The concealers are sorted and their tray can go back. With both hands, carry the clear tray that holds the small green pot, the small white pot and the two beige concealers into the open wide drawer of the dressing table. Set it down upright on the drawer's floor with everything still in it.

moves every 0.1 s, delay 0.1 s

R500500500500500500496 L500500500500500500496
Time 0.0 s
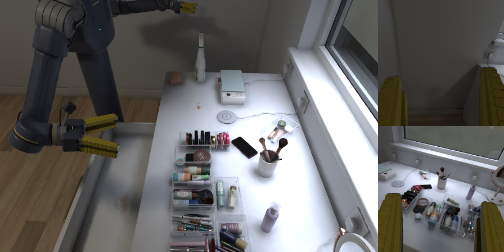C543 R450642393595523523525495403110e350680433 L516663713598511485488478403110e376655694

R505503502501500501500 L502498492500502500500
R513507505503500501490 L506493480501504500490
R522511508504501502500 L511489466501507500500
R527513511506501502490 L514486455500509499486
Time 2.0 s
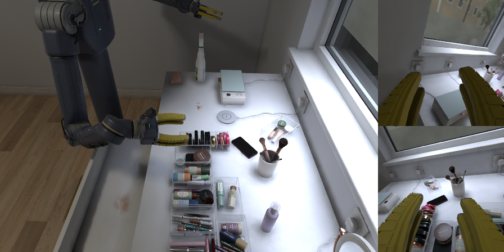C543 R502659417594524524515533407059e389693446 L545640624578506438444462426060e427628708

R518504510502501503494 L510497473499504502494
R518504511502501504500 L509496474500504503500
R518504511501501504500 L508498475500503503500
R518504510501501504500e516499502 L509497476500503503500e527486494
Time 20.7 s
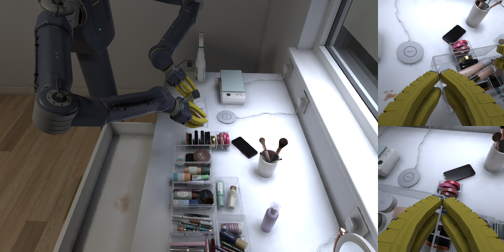C543 R514681451571566526519518403000e412610383 L507681489566569469481475405001e508603574

R468503496e468507494 L468503496
R471503496e466513496 L470503496
R474504496e469513498 L474504496
R478503497e473511499 L478504497
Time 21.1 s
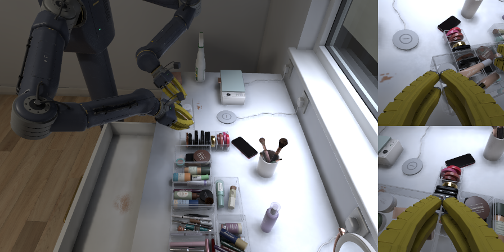C543 R502683450570566526519518404000e399614381 L495682487565569469481475405001e505606567

R478503497e473510500 L478503497
R478504497e474509500 L478503497
R480504497e476509501 L480504497
R482504498e477509502 L481504498e494519495
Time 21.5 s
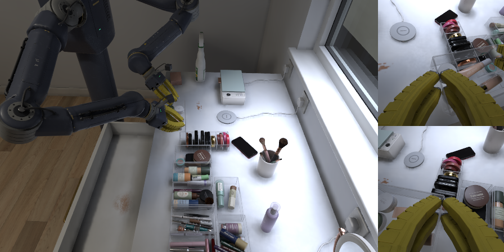C543 R493684449570566526519518404000e388617381 L486684486565569469481475405001e502608562

R482504498e477509502 L482504498e494526499
R482505498e477509503 L483505498499501500500e494522497
R482505497500501500500e477509503 L482505497e493520496
R482505498e477509504 L482504497e492525498
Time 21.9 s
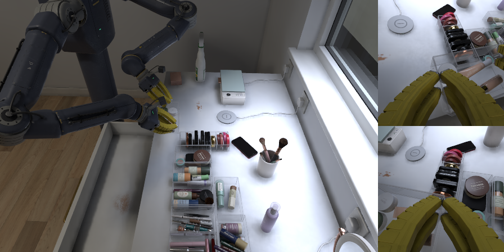C543 R486686448570566526519518403000e379621382 L479685485565569468480475405001e499617560

R482506498e476510505 L482505498500501500500e491530500
R481507498501501500500e473511506 L482507498e490531501
R480508497e472511508 L481508497499502500500e488531500
R479508497500501500500e471510508 L480508497e488525497
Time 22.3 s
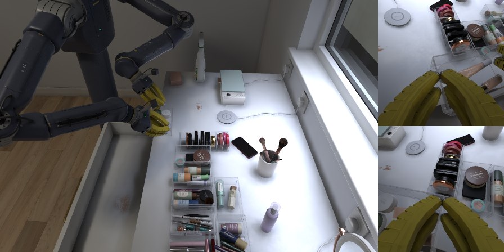C543 R478689446571566525517519403000e368625385 L471688484565569467479475405001e495630560

R476511497500501500500e468512511 L478510497500502500500e487519492
R471514496500502500500e460515515 L473514496500503500500e482527493
R467517495500503500500e454516520 L469517495e477538496
R463522494500503500500e447519527 L466522494499504500500e472547500
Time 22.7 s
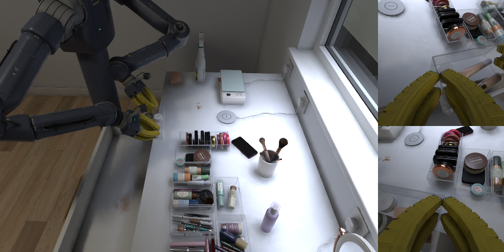C543 R466694445571566523515518403000e352631391 L460694483564569466477475406001e488641558

R459528492500504500500e440523537 L464527493499505500500e466553505
R458534490500506500500e438528546 L466533491499506499500e464553509
R460538489500508500500e443531553 L470537490499508500500e467545510
R467542487500509500500e453534556 L479541489499509500500e475533511
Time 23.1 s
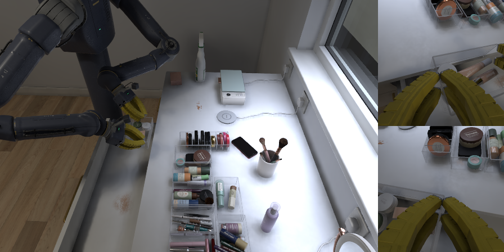C543 R450708441573566518508519402000e328641408 L447707479561569461469475408001e474662561

R475543487500510501500e464537558 L487542488499510500500e483523512
R482542487499510501500e475539557 L495541487500511500500e489516512
R488539487499510501500e485537553 L501539487500511501500e494511511
R494535487499510500500e493535548 L505535487499511501500e497508510
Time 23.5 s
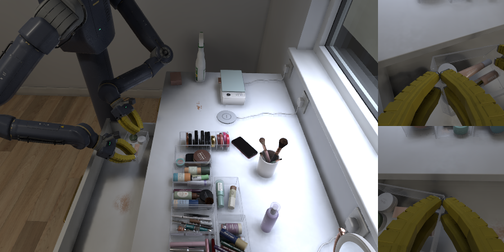C543 R442725435575566508495518402000e317655430 L444724473556569454458476413000e467670565

R497532488500510500500e499530539 L508532487499510501500e498507510
R499528489500509501500e503525531 L510527488499509501500e499505509
R500526490500508501500 L512524488499509501500e500503507
R502521491499507501500 L511520490500508500500e502500504
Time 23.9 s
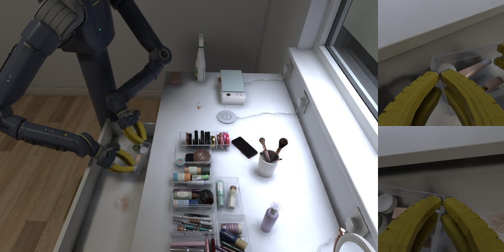C543 R441737430575566499482519403000e317665443 L447736468550569447448475419001e465673568

R502516493499506500500 L510516492500507500500e502499502
R501510496500504500500 L506509495e502500503
L503503498499502501500e501500503
hold
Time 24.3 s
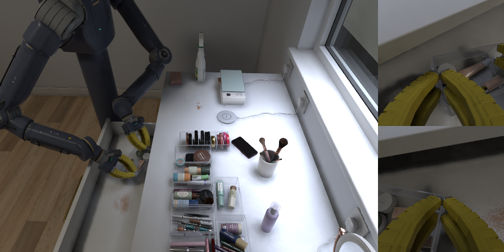C543 R441742429575566494477518405000e319670448 L450741466547569444443475422001e465674569

hold
hold
R500501500 L500501500
R500504500 L500504500
R500506500 L500505500
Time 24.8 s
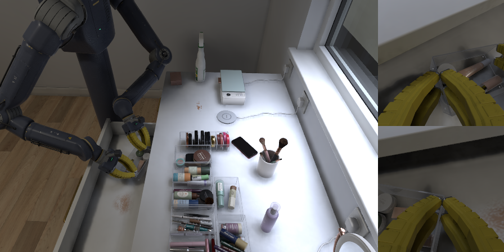C543 R441743429575566494477518405000e319670448 L450742466546569444443475422001e465674569

R500506500 L500505500
R500506500 L500505500
R500500500 L500499500
R499499500
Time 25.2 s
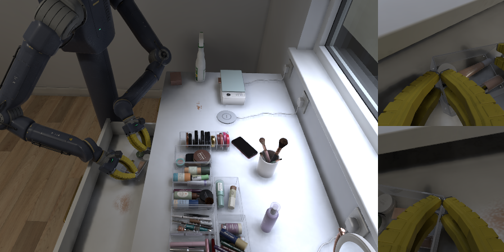C543 R442743428575566494477518404000e320670448 L450743466546569444443475422001e465674569

hold
hold
hold
R500500500
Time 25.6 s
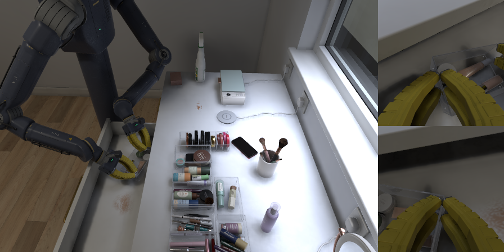C543 R442743429575566494477518404000e320670448 L450743466546569444443475422001e465674569

R500500500500500500526 L500500500500500500526
hold
hold
hold
hold
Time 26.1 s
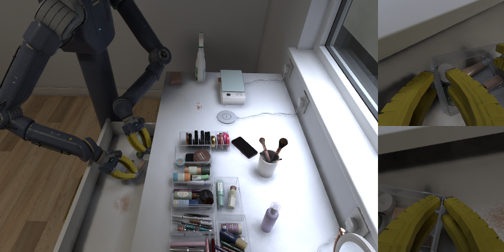C543 R442743429575566494477518404019e320670448 L450743466546569444443475422031e465674569

hold
R500499500 L499499500
R496491502 L496490502
R490479504e486492508 L491479504
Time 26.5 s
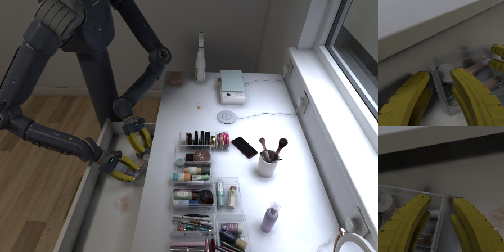C543 R442743429575566494477518404033e319670448 L450742466546569444443475422033e465674569

R485466506e478488514 L486466506
R483456507e475483514 L482456506
R483450507e475483517 L482449506
R484449507e477486521 L484449507
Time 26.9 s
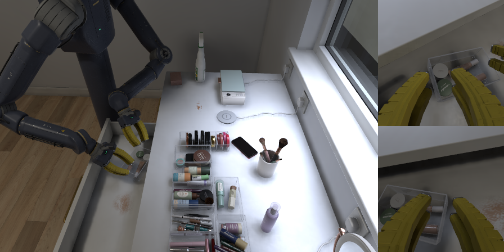C543 R435728431575566494477518404033e309664454 L444727469546569444442475422033e466674572

R487454506e482490521 L487455506
R490463505e487490512 L491464504
R495478502e492493504 L495478501
Re497497500
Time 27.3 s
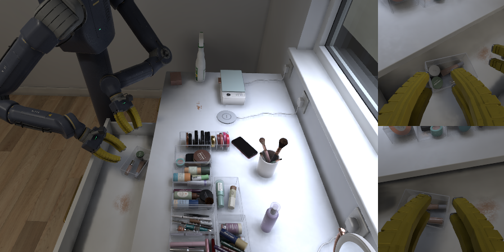C543 R430710433575566494477518404033e303660460 L439710471546569444442475422033e465675572

hold
hold
hold
hold
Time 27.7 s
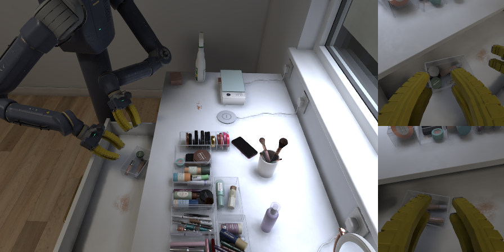C543 R430710433575566494477518404033e303660460 L439709471546569444443475422033e464676572

hold
hold
hold
hold
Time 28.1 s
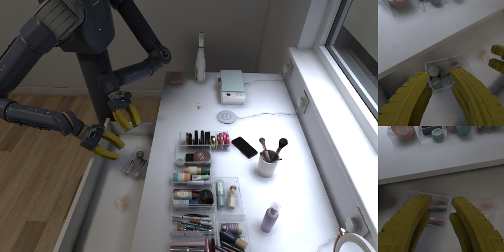C543 R430710433575566494477518404033e303660460 L439709471546569444443475422033e464676572

hold
hold
hold
hold
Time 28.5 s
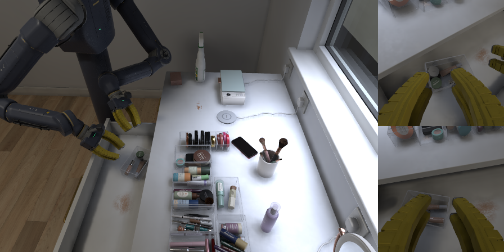C543 R430710433575566494477518404033e303660460 L439709471546569444443475422033e464676572

done
